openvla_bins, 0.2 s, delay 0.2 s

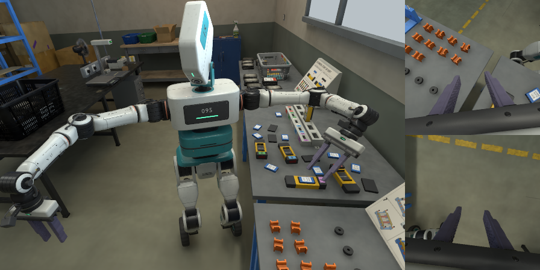R -514 355 768, 6 85 53, -99 0 12, 51. L 437 143 839, -51 82 25, -52 -53 67, 56. Base. Camera 1595, -6 -85 -53

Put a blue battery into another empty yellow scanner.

128 128 128 128 128 128 102 166 126 149 139 124 110 111 128 128 128
